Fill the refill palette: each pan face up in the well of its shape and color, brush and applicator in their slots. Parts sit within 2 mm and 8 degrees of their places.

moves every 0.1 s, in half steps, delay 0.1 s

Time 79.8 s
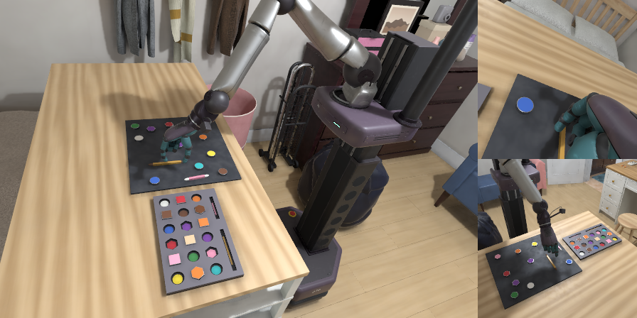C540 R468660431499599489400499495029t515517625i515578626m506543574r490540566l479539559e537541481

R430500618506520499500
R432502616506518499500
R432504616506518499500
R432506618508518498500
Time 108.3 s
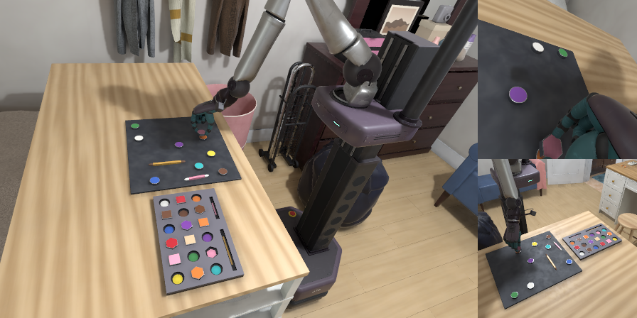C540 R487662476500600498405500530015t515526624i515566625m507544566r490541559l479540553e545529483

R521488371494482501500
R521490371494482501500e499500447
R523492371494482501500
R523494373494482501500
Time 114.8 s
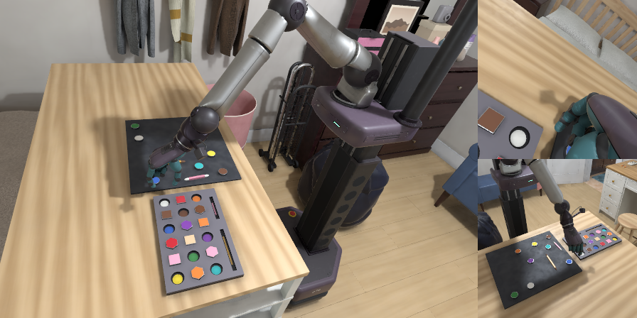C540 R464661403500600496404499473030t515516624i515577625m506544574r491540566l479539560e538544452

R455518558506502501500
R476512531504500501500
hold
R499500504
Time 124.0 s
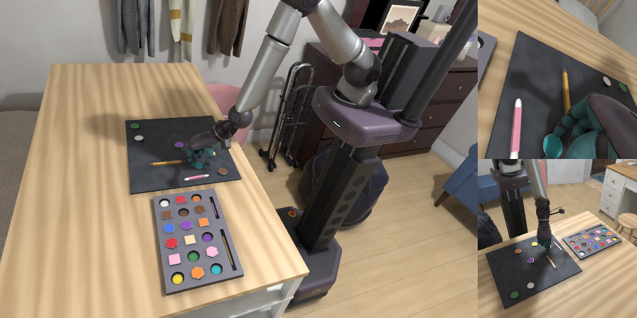C540 R489669435500600500400500510014t515527624i515569625m507544570r490540562l479539556e544535451

R512462459496502503500i501493498m500500497l500501498
R519466425495502503500m500500497r500501498l500501498
R524470397493504504500m500500497e535488442
R528476380493504504500e534496438
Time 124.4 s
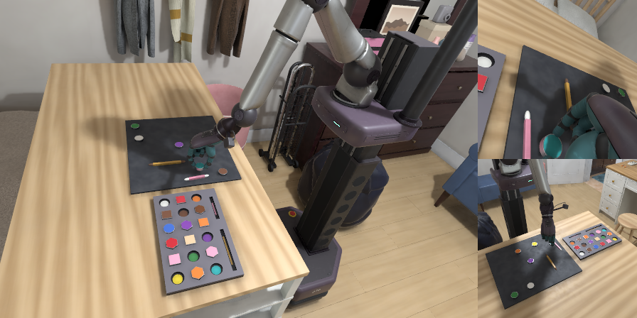C540 R491663426499600498401499511014t515527625i515569625m507544566r490541559l478540553e549531447

R531482373493504504500m500501499r500501499l500501499
R531486371492504502500
R531490371492504502500
R530492369492504502500
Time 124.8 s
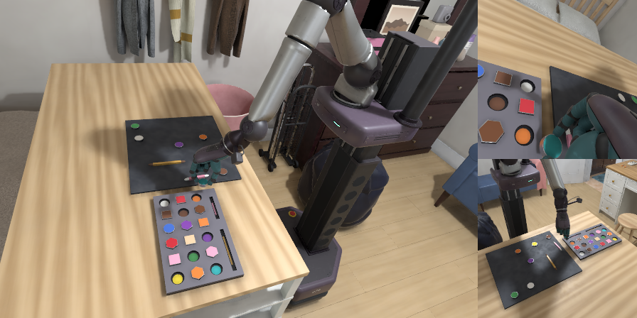C540 R496660404497600493401498513015t515527625i515569625m507545565r490542558l478541552e554530436

R530494369493504504500
R530496369493502504500
R533500371493502504500
R532502369493504504500
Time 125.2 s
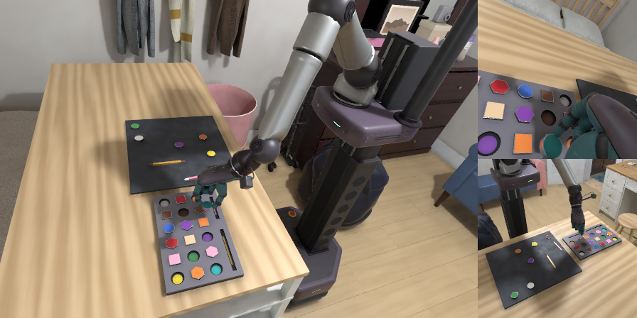C540 R501659381495599489401497515015t515527625i515569625m507545565r490542558l478541552e557535427

R532504369491504504500
R531508371491504504500
R529512372491504504500
R528516386493504504500
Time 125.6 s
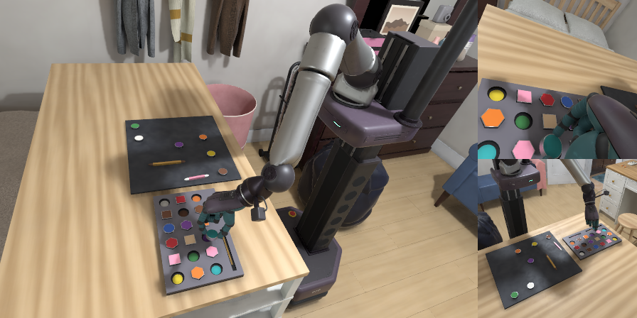C540 R505660360493599485402496518015t515527625i515569625m507545565r490542558l478541552e559543418

R522516410493504504500
R517512441
R509506472494500501500
R503502493496500501500
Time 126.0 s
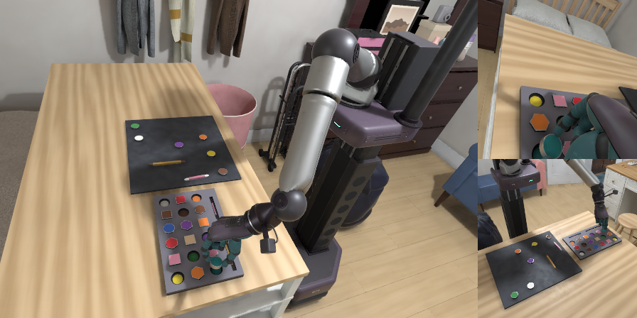C540 R509663342491598482402495520015t515527625i515569625m507545565r490542558l478541552e561552410

hold
hold
hold
R502506502
R504514501
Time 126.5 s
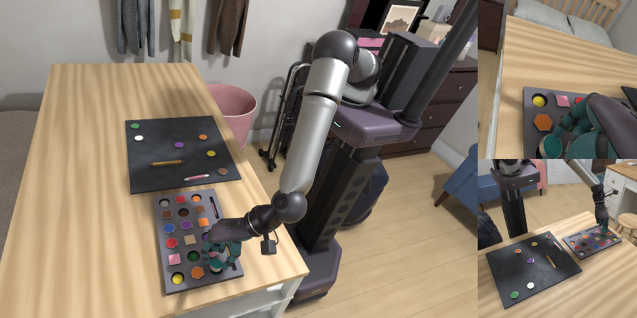C540 R509663342491598480402495520015t515527625i515568625m507545565r490542558l478541552e561553410

R504518501
R505518503
R503512505
R504506507
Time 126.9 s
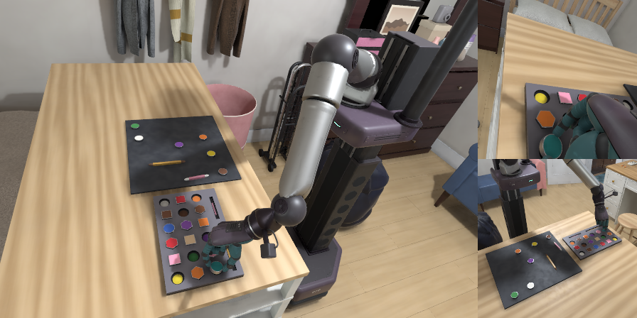C540 R509666341491598480402495520015t515527625i515568625m507545565r490542558l478541552e561555409

R504502507
R504500507
hold
hold
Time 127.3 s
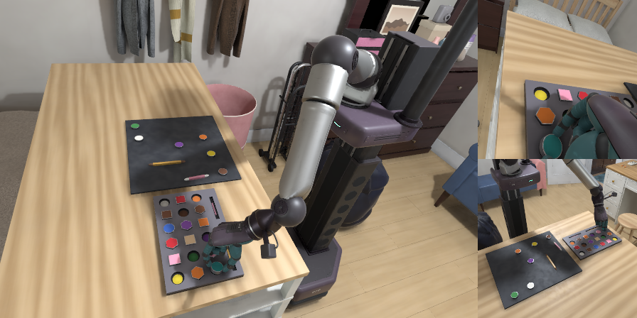C540 R510667342491598480402495520014t516527625i515568625m507545565r490542558l478541552e562556409

R501498504
hold
hold
hold
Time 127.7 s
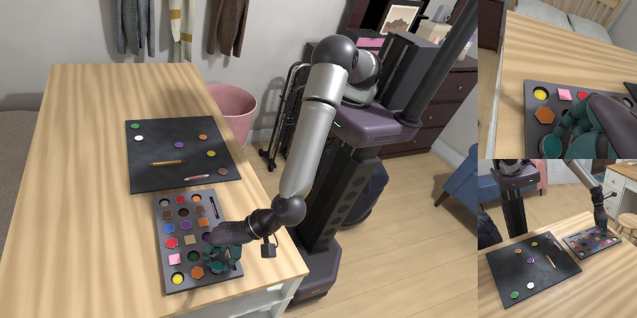C540 R510667342491598480402495520014t516528625i515568625m507545565r490542558l478541552e561555409

hold
R501498504
hold
hold
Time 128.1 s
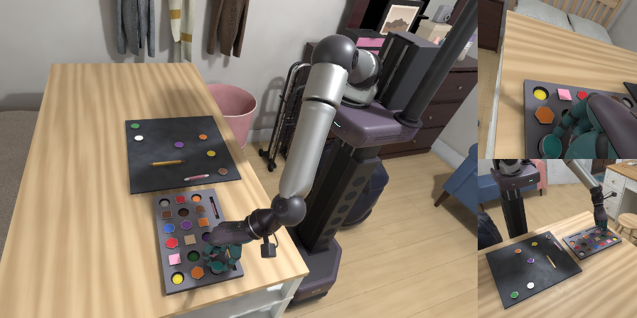C540 R510667343491598480402495520014t516528625i515568625m507545565r490542558l478541552e561555409

R501498504502500500500t499503499i500497499
Rt500499500i500499500
R502498502502500500500t500498500i500502500
R502494502502500500500t500496500i500504500
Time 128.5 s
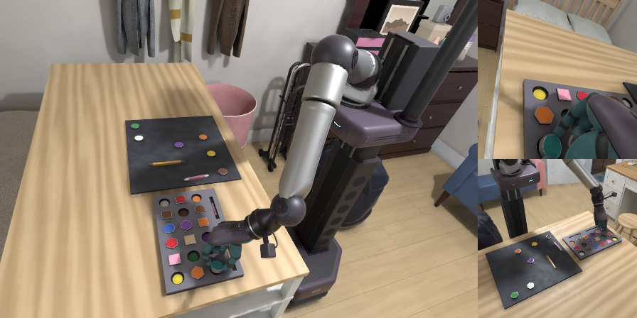C540 R510667343491598481402495520015t515527624i515568625m507545565r490542558l478541552e561555409

R502486502t500488500i500510500m500499502r500500502l500500501
R501478506m500499505r500499504l501498503e506486501
R500472531502498500500t500493500i500504501m500499507l500499503
R500472559506496499500t500498500m500500506r500500504l501498503
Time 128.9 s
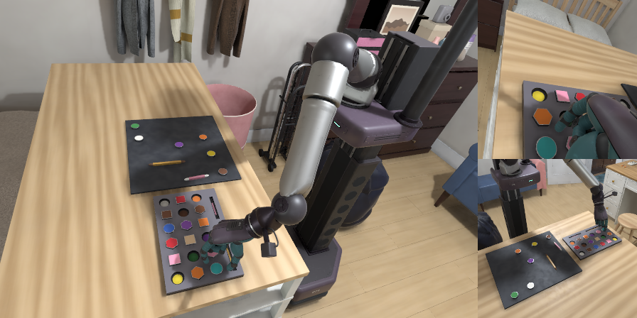C540 R510666343491598482402495520028t515517625i515577625m507544567r490541560l478541554e562554409

R500474592506494499500i500499500m500500504l501498503
R500478612507494496500r500500502l501499503
R501482624507494496500t500501500m500500501r500500502l500500502
R501486626507494496500
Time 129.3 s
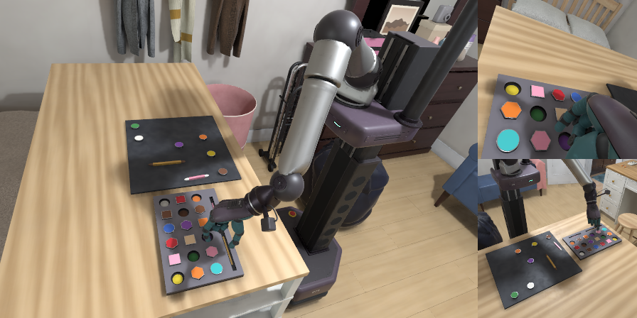C540 R510661358493599485401495516030t515515625i515577625m507544573r490541564l479539558e561544415

R502490628507492496500r500499501l500500501
R500494629507492496500r500499501
R502496628507494496500e502458540
R502498628507494496500
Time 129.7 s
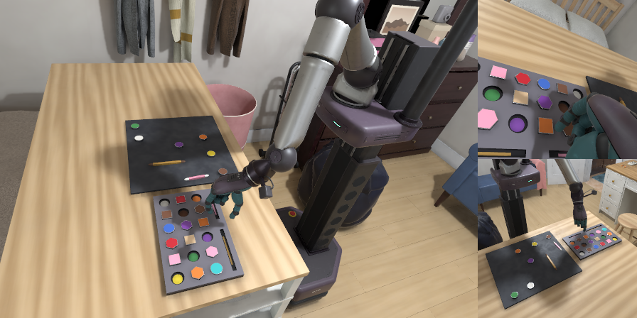C540 R510660377495599489401496512030t515516625i515577625m507544574r490540566l479539559e561534424

R502500628507494496500
R502502628507494496500
R502504628507494496500
R502508628508494498500
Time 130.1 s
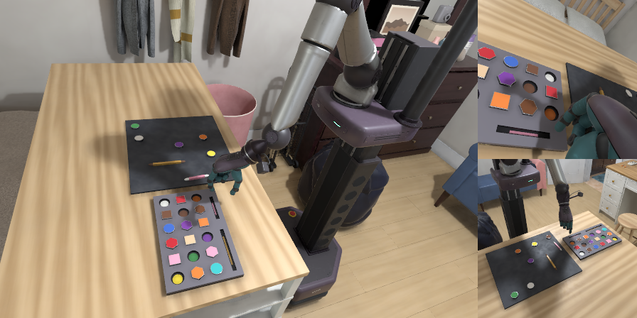C540 R510660399497600493400498508030t515516625i515577625m507544574r491540566l479539559e560528431

R501510626506492499500
R503514622505492497500m500500501
R502516602505494497500
R503516577507494496500
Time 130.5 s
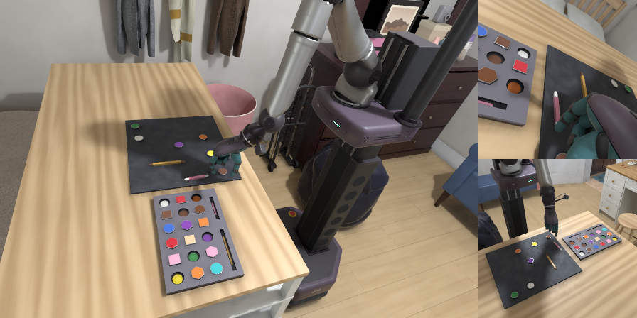C540 R510662423499600497400499504030t515516625i515577625m507544574r491540566l479539559e555526442

R503512544
hold
hold
R501500504
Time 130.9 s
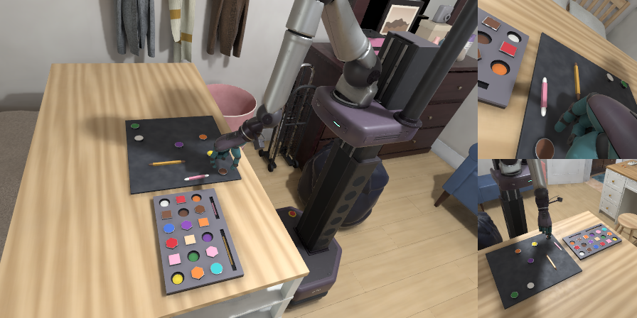C540 R510664431500600500400500501030t515516625i515577625m507544575r491540566l479539559e552527447

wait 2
R500514502t500505500i500495500
R502528502
R502530502t500505500i500495500
R500520502t500504500i500495500
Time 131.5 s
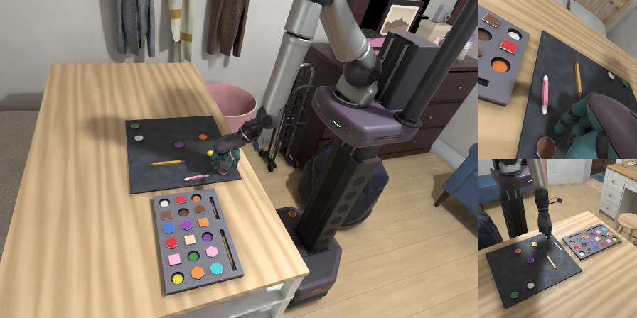C540 R510666431500600500400500501026t516518625i515575625m507544575r491540566l479539559e550529447

Rt500504500i500495500
Rt500505500i500495500
Rt500505500i500495500
Rt499501500i500499500
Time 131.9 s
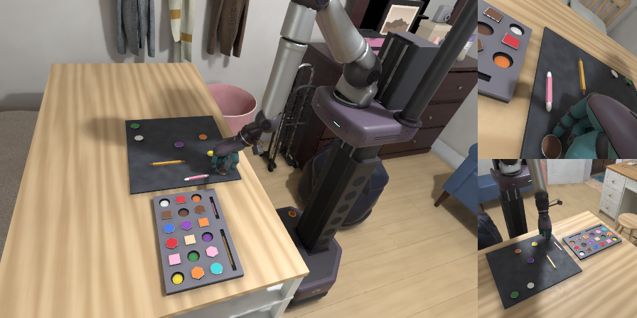C540 R510669431500600500400500501017t516524625i515568625m507544575r491540566l479539559e548531446

Rt500504499i501496499m500500499r500500499l500501499
Rt500506498i501494498m500500497r500500497l500500498
Rt500507498i500493498l501500497
Ri500494499m500500497r500500497l501500497
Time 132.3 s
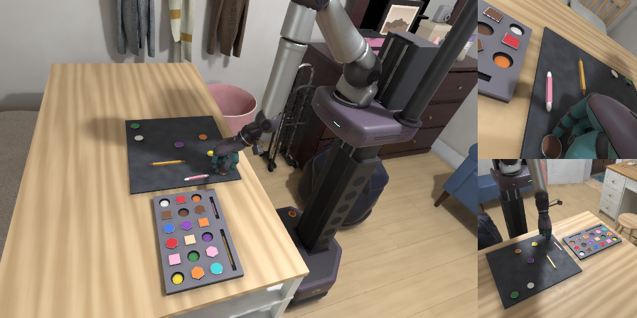C540 R510669431500600500400500501015t515525625i516567625m507544573r491540565l479539558e548531446

R502492502t501508499i501493499m500500497r500500497
R502478502m500500497l500500498
R494464491498502500500i501492498m500500497r499500497l500501498
R481458469495506503500m500500497r499501498
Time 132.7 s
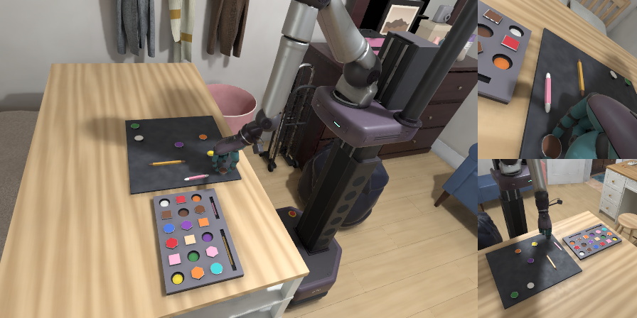C540 R510667431500600500400500502015t515526625i515567626m507544569r491540561l479539555e549530446

R466460444491512504500m500500497r500501498l500501498
R455466419489514504500m500500497e528494458
R446472405489516504500e524506446
R442480397489516504500m500501499r499501499l500501499
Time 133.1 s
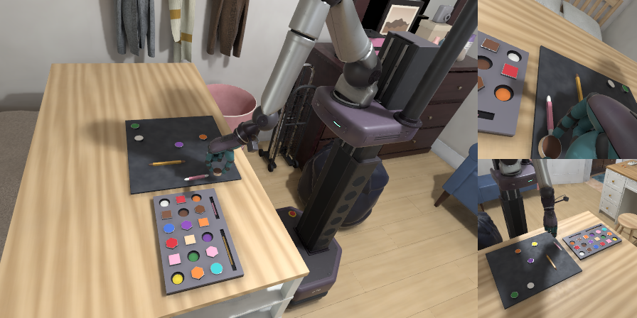C540 R504661420498600495400498508015t516525625i515567625m507544565r490541558l479540553e555526442

R441488394489516504500
R440496394489516506500
R440504394489516506500
R440510396489516506500
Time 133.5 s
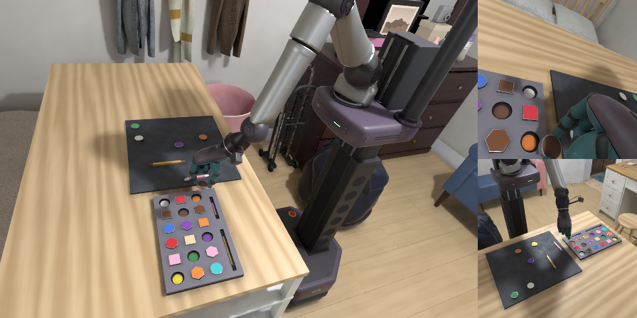C540 R493659402494599489402496518015t516525625i515567625m507545564r490541558l478541552e557531432

R449516408489516504500
R461520428487516505500
R474516454489512504500
hold
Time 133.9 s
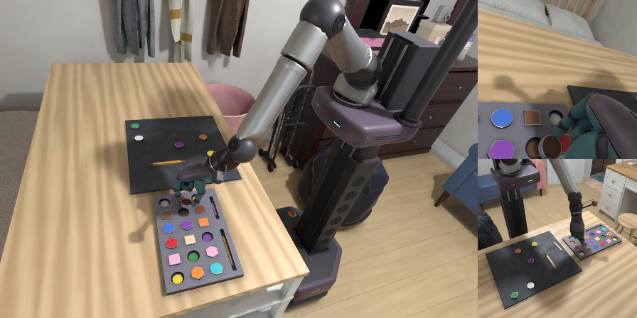C540 R484662386491598483404495528015t516525625i515567625m507545564r490541558l478541552e554540426

R496502493
R500500502
hold
hold
R500506502
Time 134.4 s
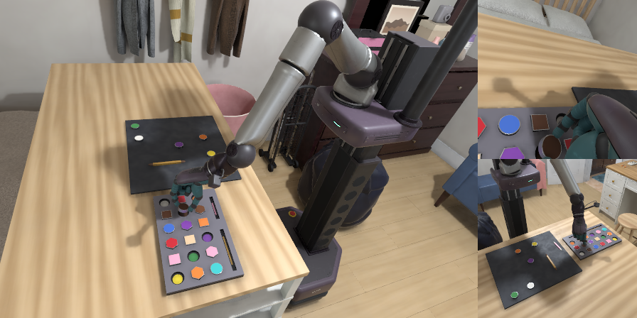C540 R483663384489598482405495529015t516525625i515567625m507545564r490541558l478541552e553543424

R500516502
R500520502
R501518504
R503512505
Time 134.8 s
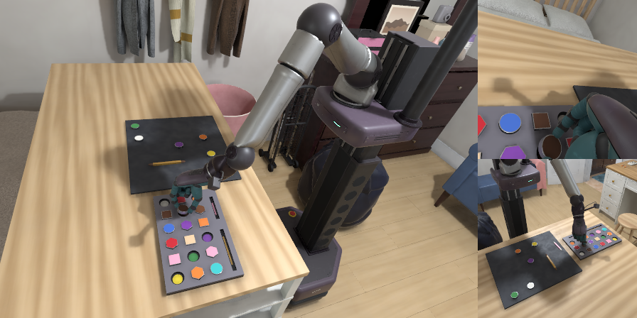C540 R483665384489598482404495529015t516525625i515567625m507545564r490541558l478541552e552545424

R506506507
R506502507
R504500507500502500500
hold
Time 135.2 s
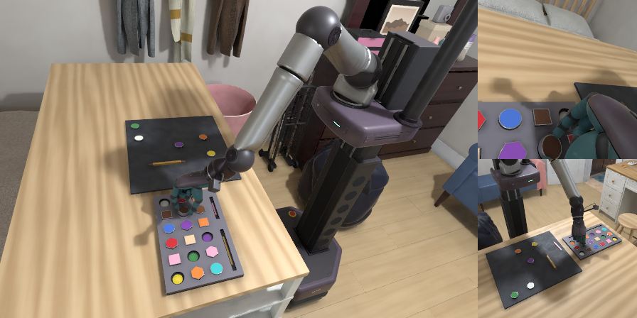C540 R483667384489598482404495529015t516525625i515567625m507545564r490541558l478541552e552546423

hold
hold
Rt500506499i501495499r500501500
R502498502502500500500t500502500i500498500
Rt500499500i500501500r500499500
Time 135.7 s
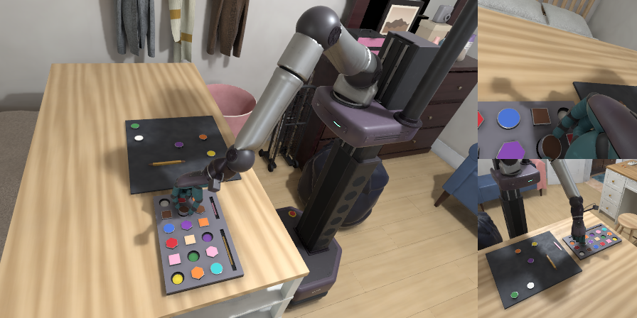C540 R483667385489598482405495530016t516525625i515567625m507545564r490542558l478541552e552546423

R502496502t500497500i500503500r500499500
R500488502t500495500i500505500
R502478508502500500500t500490500i500510500m500499504r500500503l500500502
R506470531504498499500t500493500i500507500m500500506r500500504l500499503
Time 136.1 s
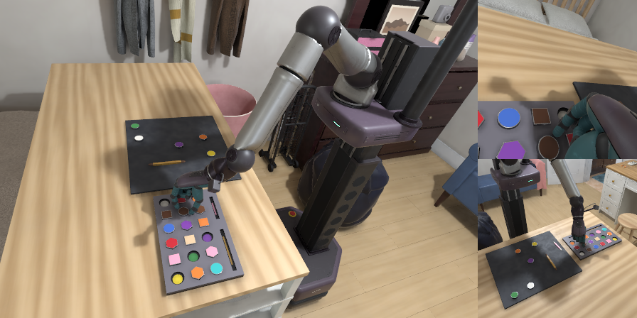C540 R483667385489598483405495530020t516522625i515570626m507545564r490541558l478541552e552545423

R514468560505494497500m499500506
R521472594507492496500t499499500m499500505r500500502l501497504
R526476615507492496500m500499504r500500502l501498503
R528484627509492496500r500500502l501499503
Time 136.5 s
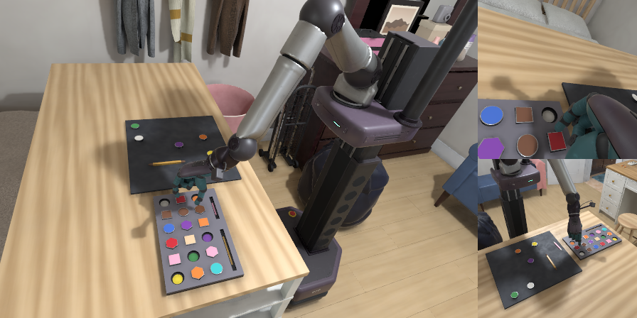C540 R485662393491599485404495527030t516515625i515577626m506544572r490541562l478540556e554539427

R529488631509492494500r500500502
R531494632509492494500r500500502
R531498632509492494500r500500502l500501501
R531502632507492496500
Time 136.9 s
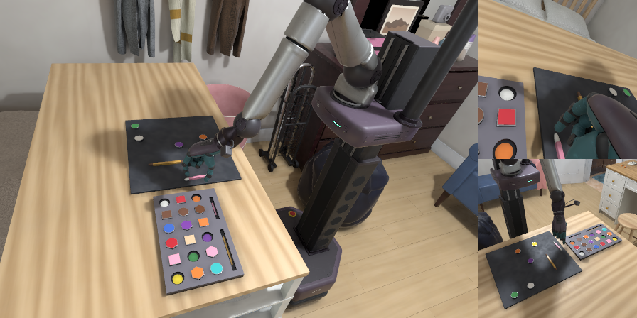C540 R490660415494599490403496522030t515515625i515577626m507543574r490541564l479538559e555531436

R531506630507492496500r500499501
R531510630507492494500
R528514625509492494500
R523518603509492494500
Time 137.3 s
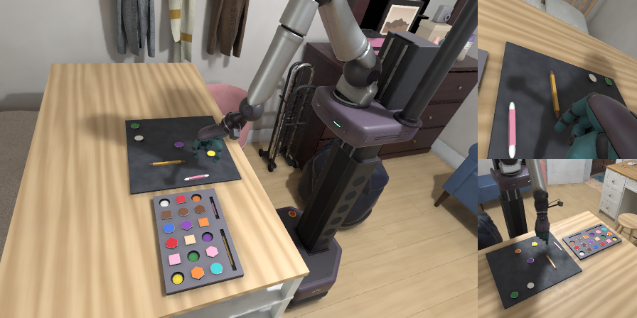C540 R495661438497600495402498518030t515515625i515577626m507543574r490540566l479539559e551527450

R518520578507492496500
R511514545
hold
R503500505502500500500
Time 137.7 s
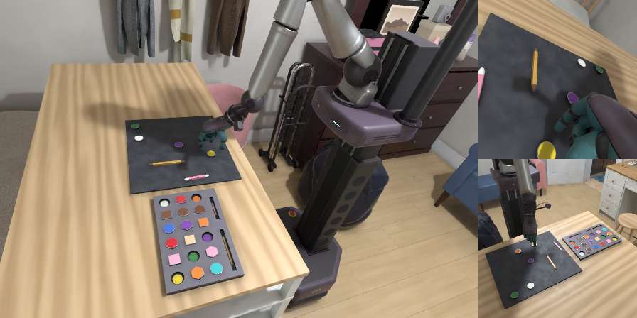C540 R498664453500600499401500513030t515515625i515577626m507543574r490540566l479539559e547527461

hold
hold
hold
R500516502t500506500i500495500
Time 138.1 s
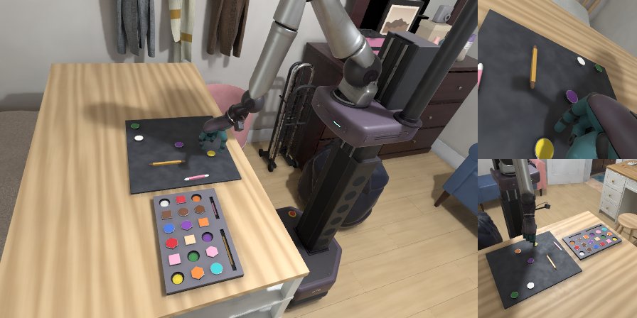C540 R498664453500600500401500513030t515515625i515577626m507543574r490540566l479539559e547527461

R500530500
R502532500t500506500i500494500
R502520500t500506500i500494500
R502508502t500506500i500494500
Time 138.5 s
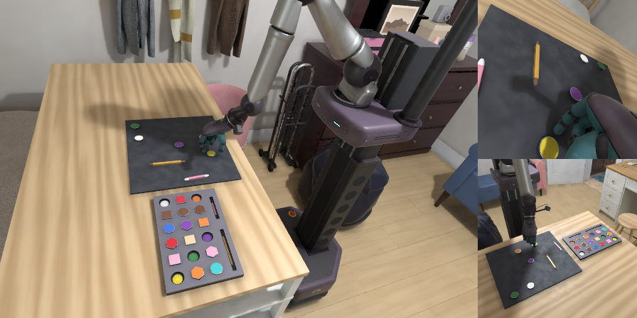C540 R498668453500600500401500513022t515521625i515572626m507543574r490540566l479539559e544531461

R502502502500498500500t500506500i500494500
Rt500506500i500497500
Rt500505499i500495499r500500499
R500500502t500507498i501493498m500500497r500500497l500500498
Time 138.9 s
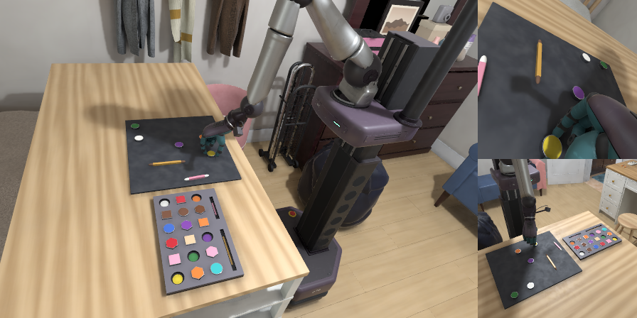C540 R498669453500600500401500512016t515525625i515568626m507543574r490540566l479539559e544532461

hold
Rt500509498i501491498m500500497r500500497l501500497
Rm500500497r500500497
R502490502t501510498m500500497r500500497l501501498
R502478502t501511498i501491498m500500497l500500498
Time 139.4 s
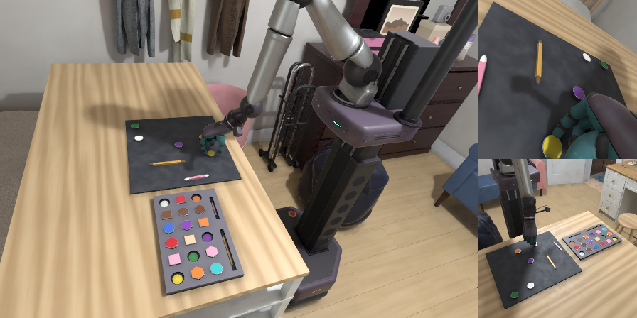C540 R498669453500600500401500512015t515525625i515567626m507543570r490540562l479539556e544532461

R501466485498502500500m500500497r500501498l500500498
R497466458496502503500m500500497r500501498l500501498
R494468422495504503500m500501498e529482443
R490474392495504503500r500501499l500501499e533492420
